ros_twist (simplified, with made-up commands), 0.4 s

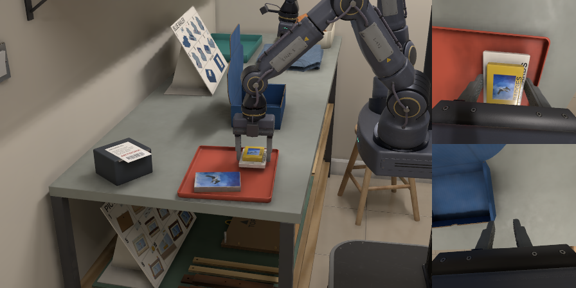R 451 -213 1009, 14 -1 -99, -1 -100 1, 33. L 478 330 856, 0 1 -100, -100 -3 0, 73. Base. Camera 284 1783 1540, 19 -90 -40, -98 -19 -2

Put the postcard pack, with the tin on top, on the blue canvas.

right_twist: {linear: {x: 0.000, y: 0.000, z: 0.000}, angular: {x: 0.00, y: 0.00, z: 0.00}}
right_gripper: {position: 0.033}
left_twist: {linear: {x: 0.036, y: 0.066, z: 0.063}, angular: {x: 0.00, y: 0.00, z: 0.83}}
left_gripper: {position: 0.070}
cmd_vel: {linear: {x: 0.000, y: 0.000}, angular: {z: 0.000}}
